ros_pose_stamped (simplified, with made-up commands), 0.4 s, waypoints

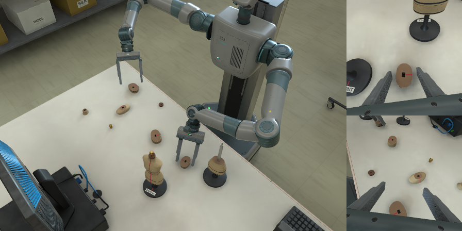R 493 -400 853, 42 47 -78, 75 -66 0, 108. L 655 129 755, 52 21 -83, 36 -93 -1, 70. Base. Camera 1288 579 2048, -49 -41 -77, -65 76 0
right_pose: {position: {x: 0.4925, y: -0.3999, z: 0.8529}, orientation: {x: -0.860, y: -0.387, z: -0.303, w: 0.135}}
right_gripper: {position: 0.1075}
left_pose: {position: {x: 0.6547, y: 0.1285, z: 0.7553}, orientation: {x: -0.940, y: -0.173, z: -0.287, w: 0.056}}
left_gripper: {position: 0.0696}
base: {forward: 0.0000, left: 0.0000, turn_left: 0.000}

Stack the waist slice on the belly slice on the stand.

right_pose: {position: {x: 0.4926, y: -0.4000, z: 0.8528}, orientation: {x: -0.860, y: -0.386, z: -0.303, w: 0.136}}
left_pose: {position: {x: 0.6564, y: 0.1292, z: 0.7522}, orientation: {x: -0.940, y: -0.175, z: -0.288, w: 0.053}}
base: {forward: 0.0000, left: -0.0002, turn_left: 0.000}
